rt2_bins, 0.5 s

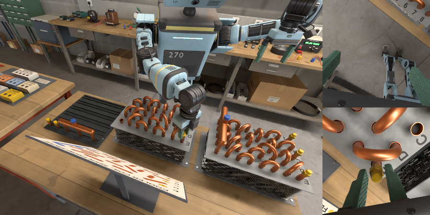R 635 -64 193, 0 1 -100, -62 79 1, 28. L 409 331 440, 0 0 -100, 0 -100 0, 110. Base. Camera 1027 -200 705, -74 6 -67, 4 100 5

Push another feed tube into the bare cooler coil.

0 114 80 176 128 125 118 162 128 128 128 128 128 128 0 128 128 128
